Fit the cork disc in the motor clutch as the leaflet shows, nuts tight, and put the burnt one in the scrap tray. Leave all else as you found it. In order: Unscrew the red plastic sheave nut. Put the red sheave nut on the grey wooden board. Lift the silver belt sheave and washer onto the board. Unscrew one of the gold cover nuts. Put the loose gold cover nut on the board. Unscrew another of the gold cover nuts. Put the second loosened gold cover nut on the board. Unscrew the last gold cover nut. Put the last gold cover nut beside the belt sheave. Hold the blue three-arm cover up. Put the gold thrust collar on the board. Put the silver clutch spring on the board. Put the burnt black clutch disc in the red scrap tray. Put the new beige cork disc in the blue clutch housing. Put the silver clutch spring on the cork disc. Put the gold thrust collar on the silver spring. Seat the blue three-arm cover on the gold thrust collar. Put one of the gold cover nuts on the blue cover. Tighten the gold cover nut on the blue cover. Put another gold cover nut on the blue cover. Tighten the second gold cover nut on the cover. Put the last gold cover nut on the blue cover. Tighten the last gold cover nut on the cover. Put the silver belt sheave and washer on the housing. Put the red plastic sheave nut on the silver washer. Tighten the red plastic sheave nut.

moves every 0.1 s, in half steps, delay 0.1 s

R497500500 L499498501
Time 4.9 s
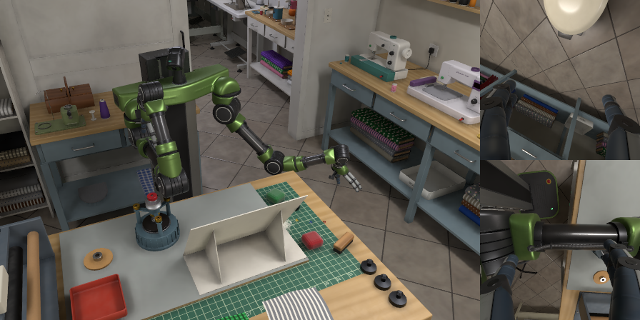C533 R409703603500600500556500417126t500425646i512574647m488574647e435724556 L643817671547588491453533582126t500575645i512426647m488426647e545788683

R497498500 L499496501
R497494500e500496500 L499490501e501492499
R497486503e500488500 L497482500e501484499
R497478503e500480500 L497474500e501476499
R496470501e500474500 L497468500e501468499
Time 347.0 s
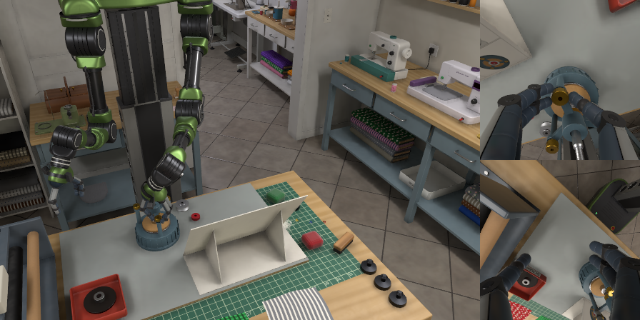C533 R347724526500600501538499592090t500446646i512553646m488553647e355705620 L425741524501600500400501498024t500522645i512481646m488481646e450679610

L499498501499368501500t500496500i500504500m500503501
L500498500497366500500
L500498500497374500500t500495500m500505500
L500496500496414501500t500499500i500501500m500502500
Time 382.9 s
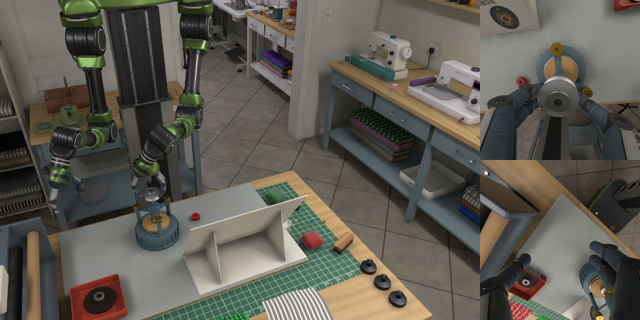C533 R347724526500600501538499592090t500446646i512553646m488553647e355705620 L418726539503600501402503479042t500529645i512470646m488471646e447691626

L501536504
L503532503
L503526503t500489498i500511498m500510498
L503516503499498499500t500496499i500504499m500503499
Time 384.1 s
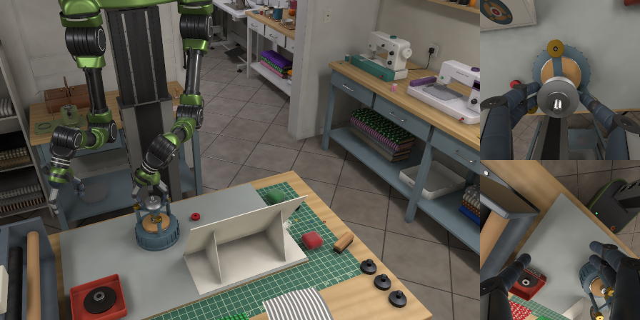C533 R347724526500600501538499592090t500446646i512553646m488553647e355705620 L418736539504600501403504478064t500541645i512460647m488460646e447692628

L501462504
L501446501
L503438503t500495500i500504500m500504500
L510442507501498501500i500505500m500505500
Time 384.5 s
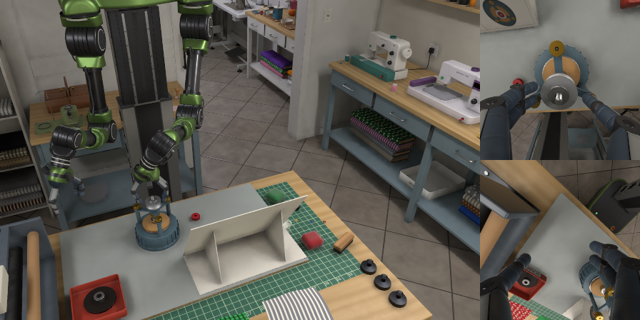C533 R347724526500600501538499592090t500446646i512553646m488553647e355705620 L418730539504600500403504478068t500543645i512458647m488458646e447692627

L521452516501494501500t500495500i500505500m500505500
L545468532499488501500t500495500i500505500m500505500
L569482548499484501500t500495500i500505500m500505500
L588502560499480501500t500499500i500501500m500501500
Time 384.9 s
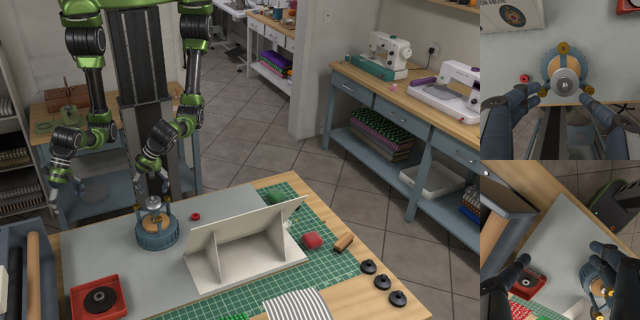C533 R347724526500600501538499592090t500446646i512553646m488553647e355705620 L421722542503600500403503475057t500537645i512464647m488463646e448692628

L595520565501478501500t500496500i500503500m500503500
L595542565501476501500t500498500
L588558560500476500500t500495500i500504500m500504500
L577576551500476500500t500500501i500501500m500501500
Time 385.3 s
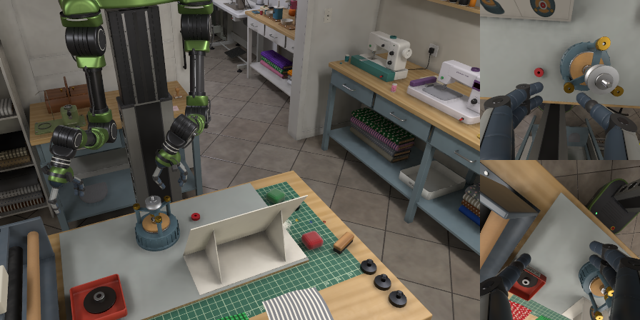C533 R347724526500600501538499592090t500446646i512553646m488553647e355705620 L437724553502600501408502462050t500533645i512467647m488467647e454698640

L566590545500476500500
L552602536499476501500
L540610529499478501500
L527614521499478501500
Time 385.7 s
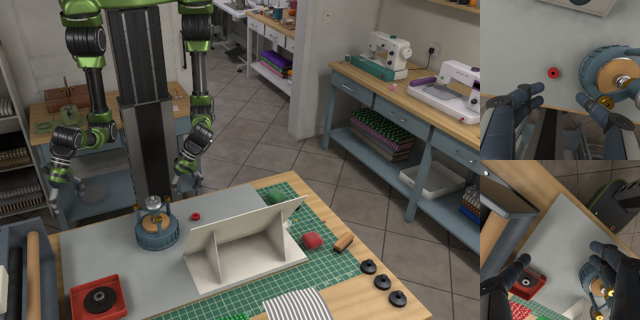C533 R347724526500600501538499592090t500446646i512553646m488553647e355705620 L450740561501600501414501448048t500533646i512468647m488468647e457703654

L518610513497480500500
L509588510499484499500
L504560504499490499500
L500534503
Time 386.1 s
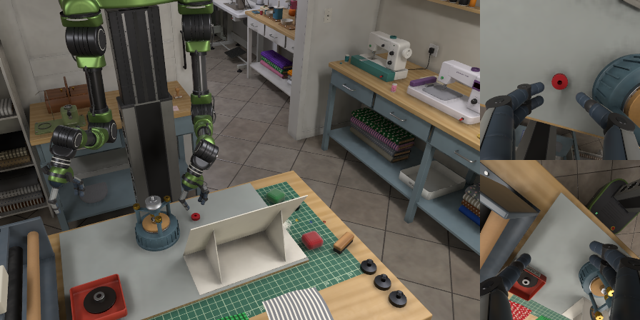C533 R347724526500600501538499592090t500446646i512553646m488553647e355705620 L454759563500600500422500438048t500533646i512468647m488468647e457704660

L500516503499498501500
L500506503
hold
hold
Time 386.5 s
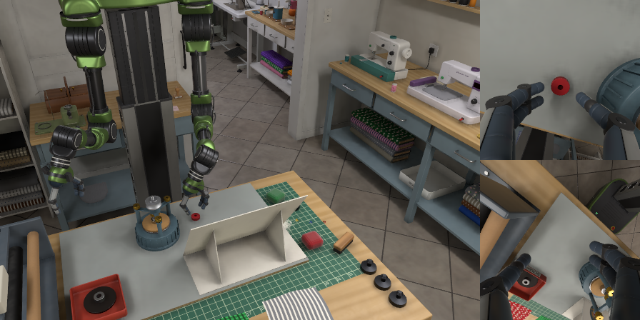C533 R347724526500600501538499592090t500446646i512553646m488553647e355705620 L454764564500600500423500436048t500533646i512468647m488468647e457704661

hold
L499512501
L499524501
L497538500
L499542501
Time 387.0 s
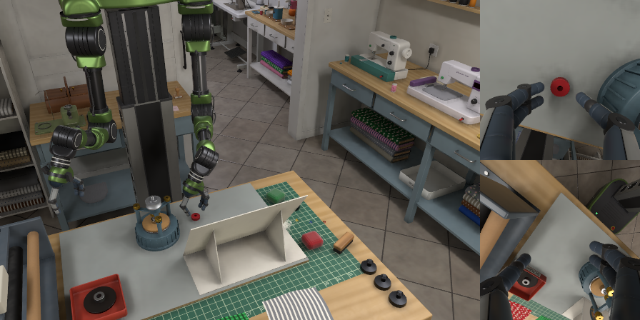C533 R347724526500600501538499592090t500446646i512553646m488553647e355705620 L454766563500600500423500436048t500533646i512468647m488468647e457704661

L500538503
L500528503t500495500i500504500m500504500
L501516501t500487500i500512500m500512500
L500510503i500512500m500512500
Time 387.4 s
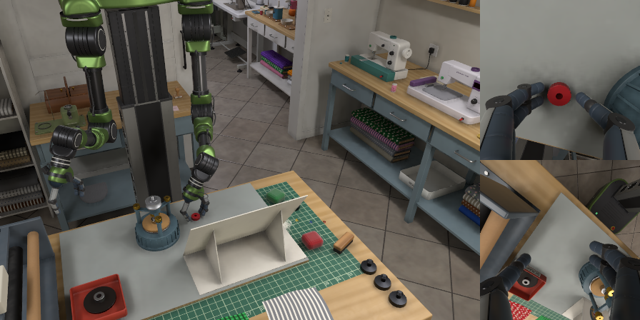C533 R347724526500600501538499592090t500446646i512553646m488553647e355705620 L453773563500600500423500436047t500532646i512469647m488468647e457704660

Lt500496499i500503500m500503500
Lt500494497i500504498m500504498
Lt500489495i500508497m500508497
Lt500487496i500510497m500509497
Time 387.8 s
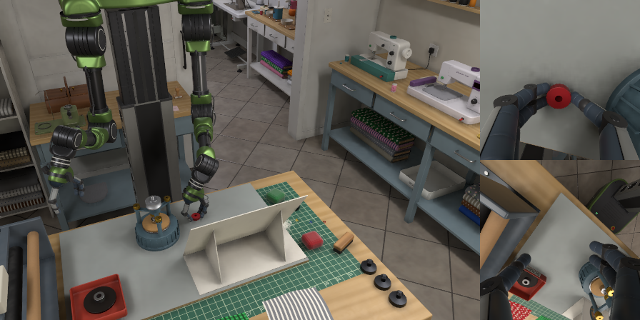C533 R347724526500600501538499592090t500446646i512553646m488553647e355705620 L453774563500600500423500436029t500523645i512477647m488476646e457704659

L501498501m500509498
L501494501t500489497
L501478501500498500500
L499456501500496500500t500490497
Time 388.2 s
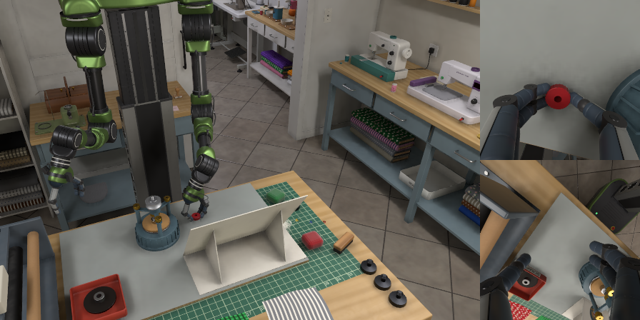C533 R347724526500600501538499592090t500446646i512553646m488553647e355705620 L453774563500600500423500436027t500521645i512477646m488477646e457704659

L493426498500490500500
L486402494500486500500
L476388486500482500500
L467386479500482500500
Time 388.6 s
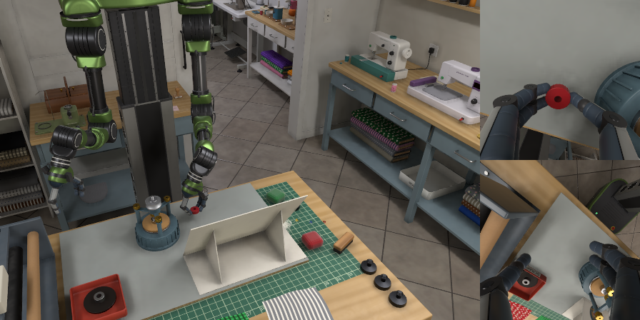C533 R347724526500600501538499592090t500446646i512553646m488553647e355705620 L452763563500600500426500432027t500521645i512477646m488477646e457704661

L456388473500480500500
L449392468500480500500
L442398464500480500500
L439402461500480500500
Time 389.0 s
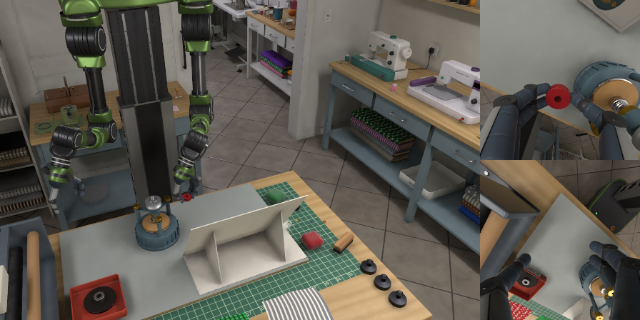C533 R347724526500600501538499592090t500446646i512553646m488553647e355705620 L445743558500600500435500424027t500521645i512477646m488477646e455703656

L432406456500480500500
L428410455500480500500
L423418452500482500500
L424426453500482500500
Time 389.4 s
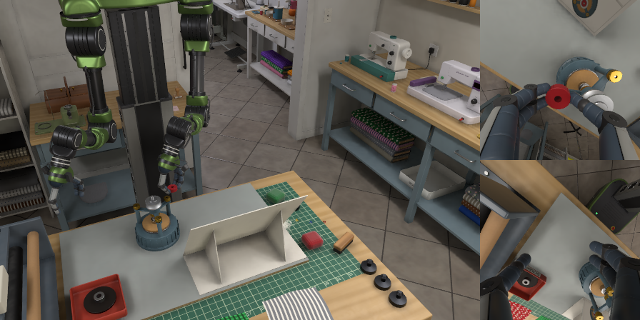C533 R347724526500600501538499592090t500446646i512553646m488553647e355705620 L434726549500600500445500416027t500521645i512477646m488477646e452700645

L431440458500484500500
L445456467500488500500
L464480479499492501500
L482500489
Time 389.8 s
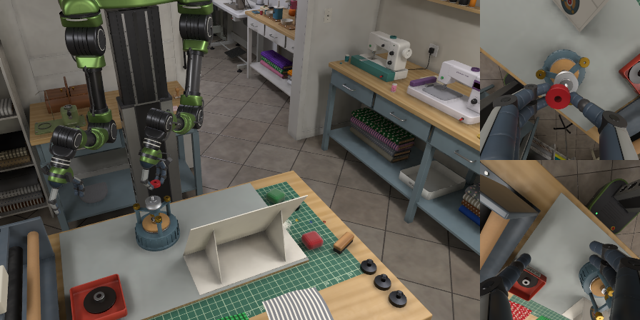C533 R347724526500600501538499592090t500446646i512553646m488553647e355705620 L421715541501600500454500411027t500521645i512477646m488477646e446695634

L493508498
L499506501
hold
hold
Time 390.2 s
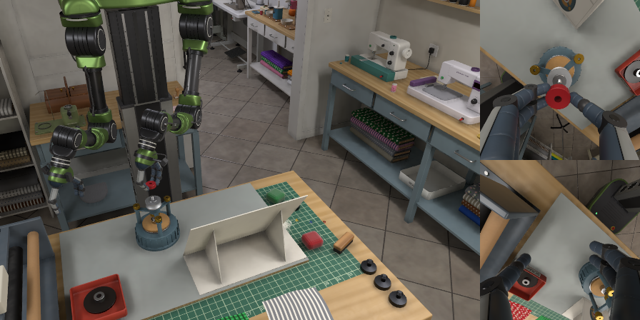C533 R347724526500600501538499592090t500446646i512553646m488553647e355705620 L418715539500600500455500411027t500521645i512477646m488477646e445694632

hold
hold
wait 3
L501516501i500510497m500510497
L501532501
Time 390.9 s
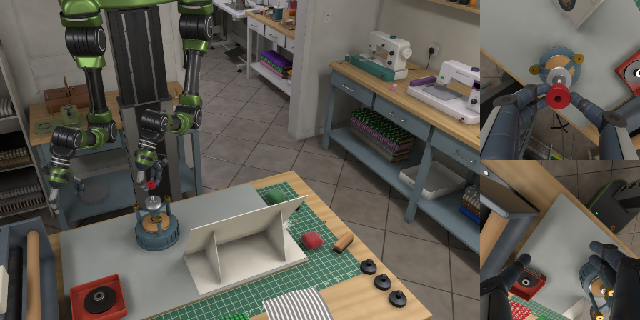C533 R347724526500600501538499592090t500446646i512553646m488553647e355705620 L418716539500600499455499411027t500521645i512477646m488477646e445694632

L501540501
L501536501
L500526503
L500514503
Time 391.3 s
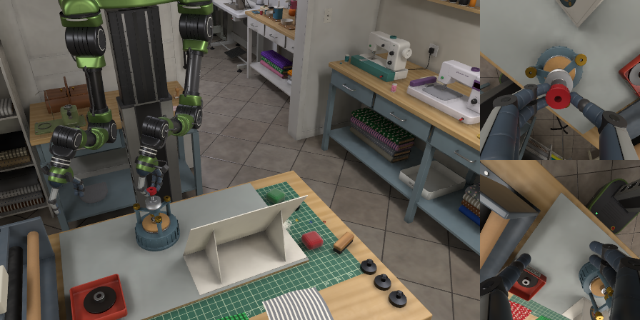C533 R347724526500600501538499592090t500446646i512553646m488553647e355705620 L418722539500600500455500411027t500521645i512477646m488477646e445695634

L501510504
L503510503
L503510503
L501510501
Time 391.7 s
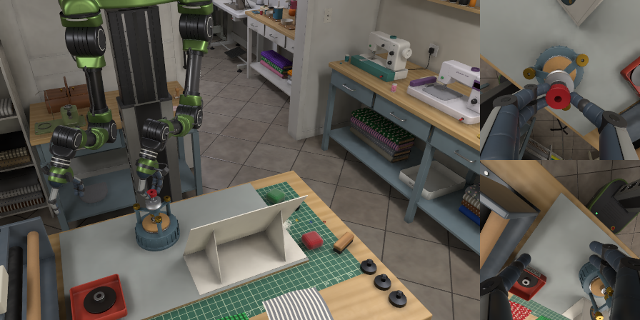C533 R347724526500600501538499592090t500446646i512553646m488553647e355705620 L418725539500600500455500411027t500521645i512477646m488477646e445696635

hold
hold
hold
L501504504
L503508506500506500500
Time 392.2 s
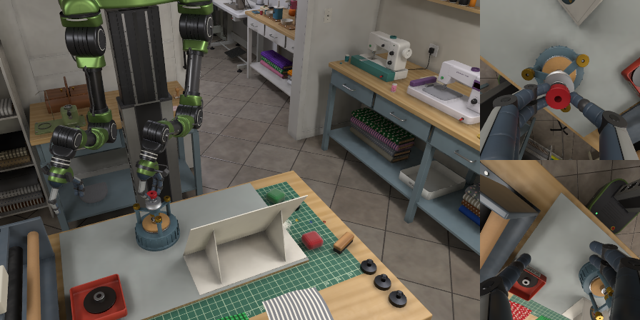C533 R347724526500600501538499592090t500446646i512553646m488553647e355705620 L418726539500600500455500411027t500521645i512477646m488477646e445696635

L503508506501542499500
L501502504501584499500
L501500504500614500500
L501498504500624503500
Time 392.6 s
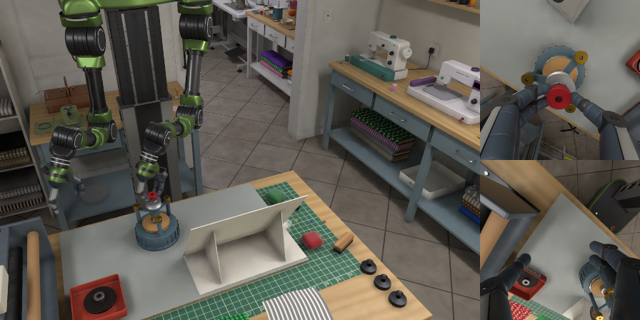C533 R347724526500600501538499592090t500446646i512553646m488553647e355705620 L418727539501600500437501423027t500522645i512478646m488478646e446695634

L503498506500628503500
L503498506501628501500
L501498504501628501500
L501498504501620501500t500492497i500506498m500506498
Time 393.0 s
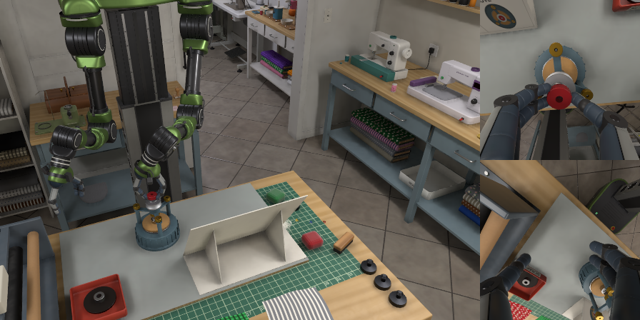C533 R347724526500600501538499592090t500446646i512553646m488553647e355705620 L418727539501600500401501489027t500523645i512479646m488479646e448691625

L501498504501582501500t500497499i500502499m500502499
L501498504501532501500t500501500i500499500m500499500
L503498503500468500500t500502500i500498500m500498500
L503498503500416500500t500503500i500497500m500497500
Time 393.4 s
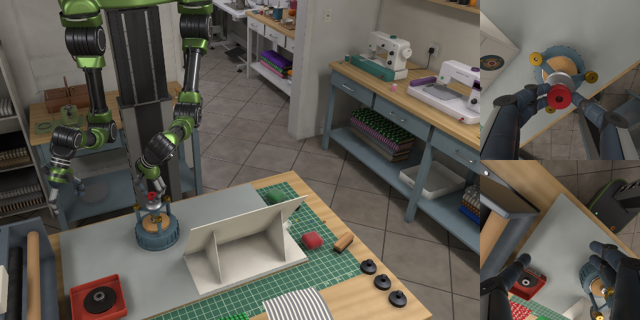C533 R347724526500600501538499592090t500446646i512553646m488553647e355705620 L418727540500600500409500541029t500524645i512478646m488478646e447685617

L503498503500386500500t500504500i500496500m500496500
L500498503499374501500m500497500
L500498503499372501500
L499498501499372501500t500496501i500503501m500503501
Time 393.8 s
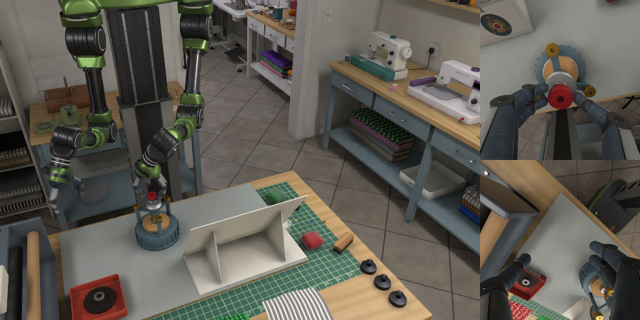C533 R347724526500600501538499592090t500446646i512553646m488553647e355705620 L419727539501600500402501482037t500528645i512474646m488474646e448691626

L500498500499374501500
L500498500497382500500t500495500i500504500m500504500
L501498501497418500500t500499500i500505500m500505500
L500498503497466500500t500495498i500502499m500502499
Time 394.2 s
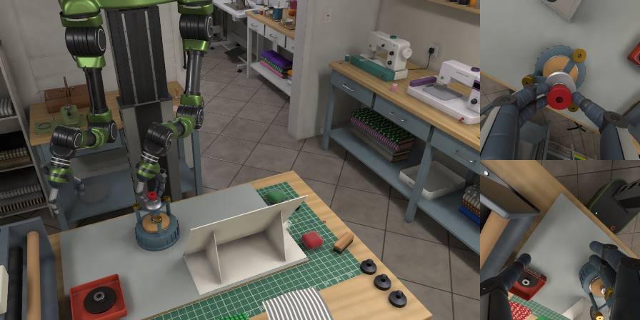C533 R347724526500600501538499592090t500446646i512553646m488553647e355705620 L419727539500600501443501418032t500525646i512477647m488476647e446696635

L501498504499532499500t500491497i500505498m500506498
L501498504500584500500t500488496i500507497m500508497
L501498504500616500500i500507498
L500498506500626500500t500488496i500507498m500508498
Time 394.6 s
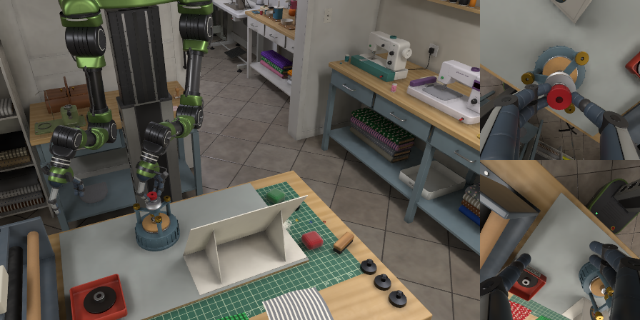C533 R347724526500600501538499592090t500446646i512553646m488553647e355705620 L419728539501600500439501421028t500523645i512479646m488478646e446696634

L500496506500630500500
L500496506501632501500
L501496504503632503500m500508498
L503496506503624503500t500491497i500506498m500506498
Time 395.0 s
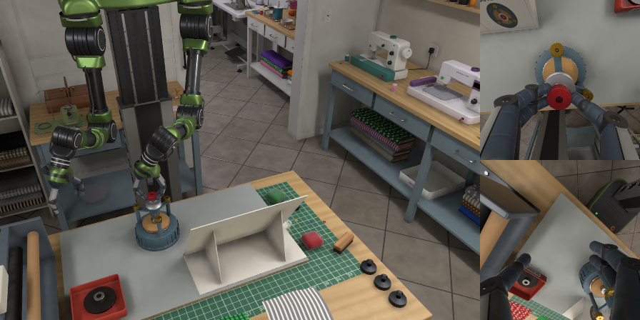C533 R347724526500600501538499592090t500446646i512553646m488553647e355705620 L418728539502600500401502487027t500523645i512479646m488478646e448691626

L503496506503584503500t500497499i500502499m500502499
L503496506501532501500t500501500i500499500m500499500
L501498504500466500500t500502500i500498500m500498500
L501498504500416500500t500503500i500497500m500497500
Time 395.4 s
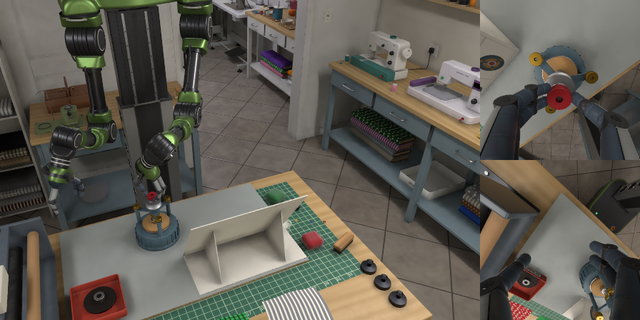C533 R347724526500600501538499592090t500446646i512553646m488553647e355705620 L418728539500600500409500541029t500524645i512478646m488477646e447685617

L501498504500386500500t500503500i500496500m500496500
L501498501499376501500t500503500
L500498500499374501500
L500498500499372501500t500497501i500503501m500504501
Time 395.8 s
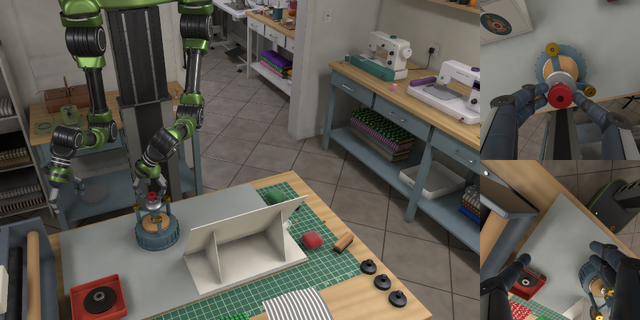C533 R348724526500600501538499592090t500446646i512553646m488553647e355705620 L419727540501600501402501482037t500528645i512474646m488474646e448691626

L500498503497372500500
L500498503497380500500t500496500i500504500
L500498503497418500500t500497500i500502500m500502500
L501498501497466500500t500496499i500502500m500503499
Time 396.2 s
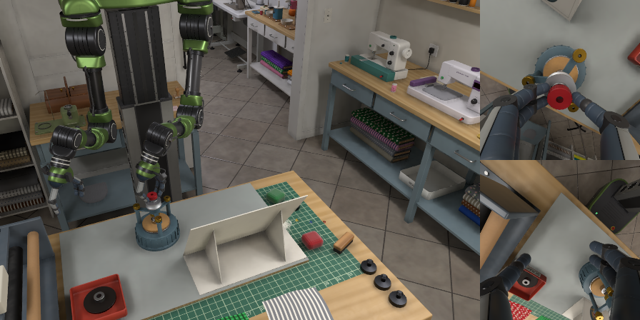C533 R347724526500600501538499592090t500446646i512553646m488553647e355705620 L419728539500600501443501418032t500526646i512477647m488477647e446696635

L501500504499532499500t500492497i500506498m500507497
L501500504500584500500t500487496i500510497m500510497
L501498504500616500500t500488496
L500498503500628500500t500487496m500509498
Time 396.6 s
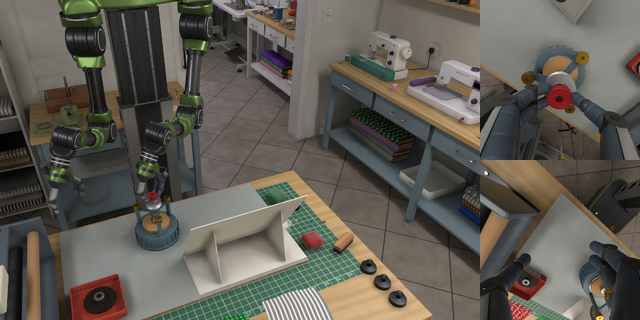C533 R347724526500600501538499592090t500446646i512553646m488553647e355705620 L418728539501600500439501421028t500524645i512479646m488479646e446696635

L501498504499630501500
L501496504500632503500
L501496504501632501500
L501496504501624501500t500491497i500506498m500507498
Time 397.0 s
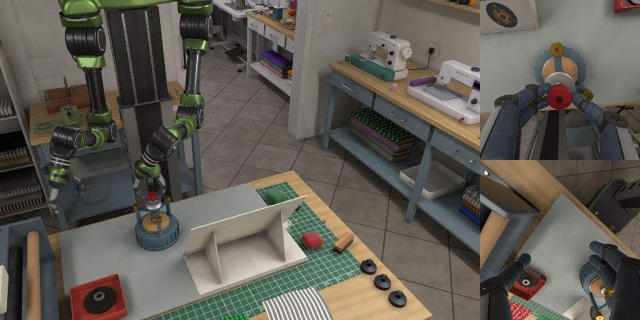C533 R347724526500600501538499592090t500446646i512553646m488553647e355705620 L418728539501600499401501487027t500523645i512479646m488479646e448691626

L501496504503584503500t500497499i500502499m500502499
L501498504501532501500t500501500i500499500m500499500
L501498504501468501500t500502500i500498500m500498500
L501498504500416500500t500503500i500497500m500497500
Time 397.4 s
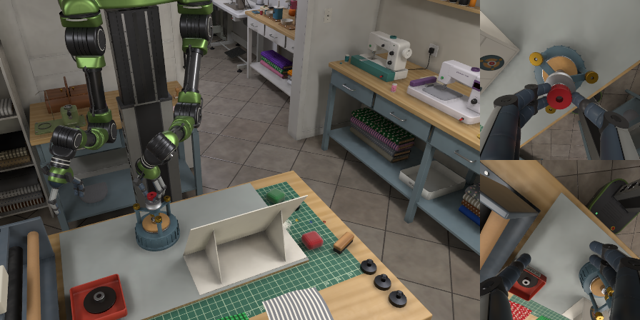C533 R347724526500600501538499592090t500446646i512553646m488553647e355705620 L418728539500600500409500541030t500524645i512478646m488478646e447685618

L500498503500386500500t500504500i500496500m500496500
L501498501500376500500
L501498501499374501500i500497500m500497500
L501498501499372501500t500496500i500504500m500504500
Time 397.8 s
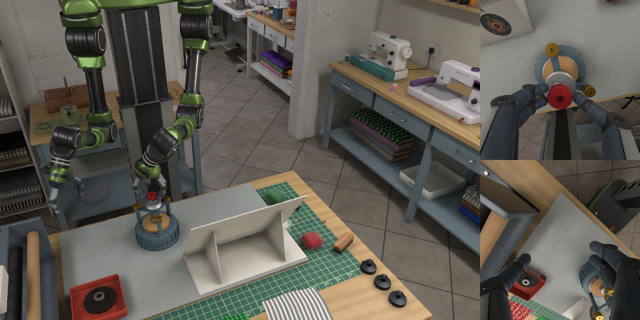C533 R347724526500600501538499592090t500446646i512553646m488553647e355705620 L419728539501600501402501482037t500528645i512474646m488474646e448691626

L500498503497372500500i500504500
L499498501497380500500t500496500m500505500
L499498501497418500500t500501500i500504500m500504500
L501498501497460500500t500497500i500501500m500502500
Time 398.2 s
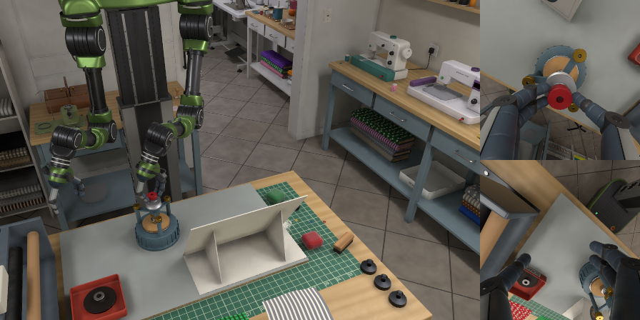C533 R347724526500600501538499592090t500446646i512553646m488553647e355705620 L419728539500600501443501418032t500526645i512477646m488477647e446696635

Lt500492498i500505499m500506498
Lt500488496i500508497m500510497
Lt500489496i500509497
L500498503500506500500t500488497i500510498m500512497
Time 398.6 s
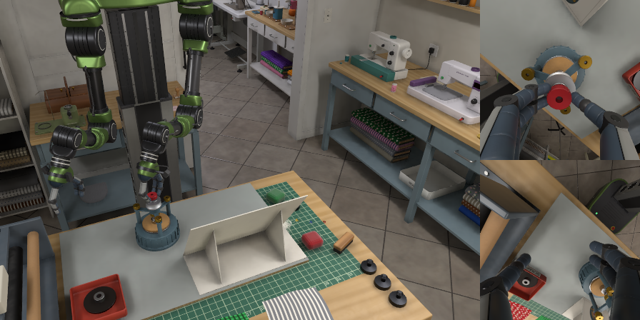C533 R347724526500600501538499592090t500446646i512553646m488553647e355705620 L419728539500600500459500409028t500523645i512478646m488477647e445696636

L501498504500544500500t500489497i500509498
L500498506500586500500
L500498506500616500500
L498498504500626500500
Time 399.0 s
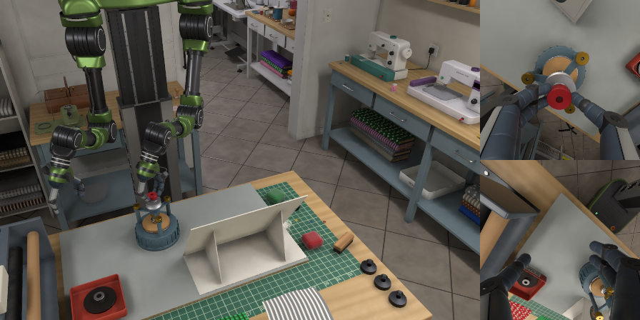C533 R347724526500600501538499592090t500446646i512553646m488553647e355705620 L419728539501600500439501421027t500523645i512479646m488479647e446696635

L500498506501630501500
L500498506501630501500
L500498506501630501500
L500498506501622501500t500491497i500506498m500507498
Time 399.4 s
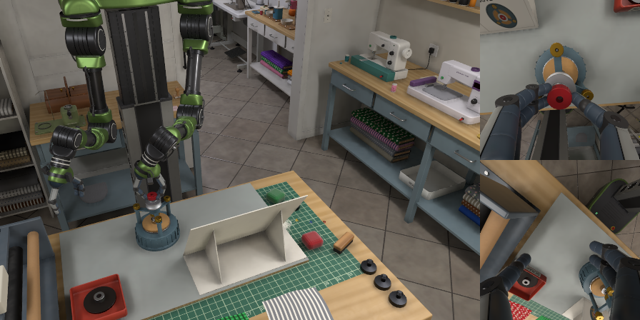C533 R347724526500600501538499592090t500446646i512553646m488553647e355705620 L418728539501600500401501488027t500523645i512479646m488479647e448691625

L501498504503582503500t500497499i500502499m500503499
L501498504501532501500t500501500i500499500m500499500
L501498504500466500500t500503500i500498500m500498500
L501498504500414500500t500503500i500497500m500497500
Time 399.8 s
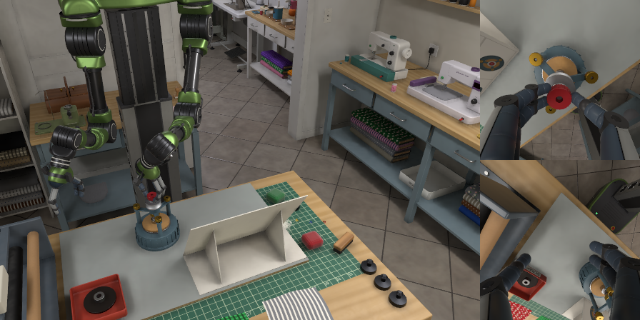C533 R347724526500600501538499592090t500446646i512553646m488553647e355705620 L418728539500600500409500542029t500524645i512478646m488477647e447685617

L503498503500384500500t500504500i500496500m500496500
L501498501499374501500i500495500m500495500
L500498500499372501500
L500498500497374500500t500497500i500504500m500506499
